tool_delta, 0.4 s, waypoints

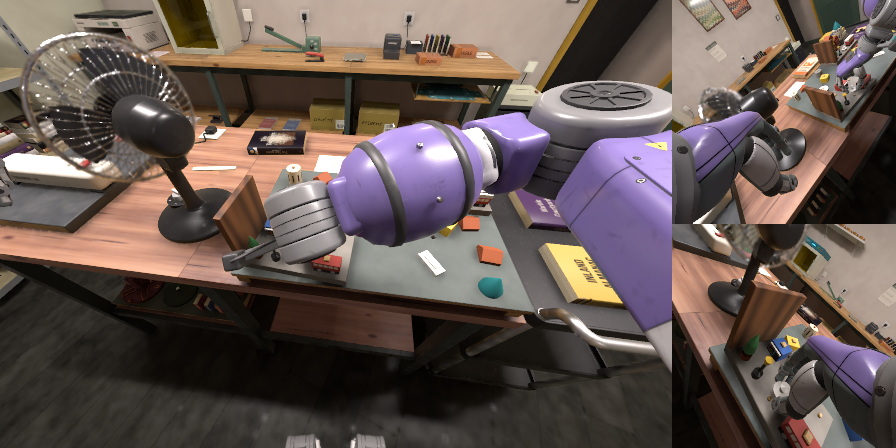R -80 362 253, -1 100 3, -32 -3 95, 20, tips 14 27 124, 24 62 125, 6 63 125, -10 42 56. L -431 183 189, 0 100 0, -49 0 -87, 29, tips 15 -24 124, 24 -68 125, 6 -70 125, -10 -40 66. Base. Head 0 49. Camera 466, 0 75 66, 100 0 0

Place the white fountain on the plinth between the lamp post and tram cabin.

R501496514501500500486t502521493i498488496m500491496r500500500 L500499501500500500501t500501500i500500500m500499500r500500500 B500499500
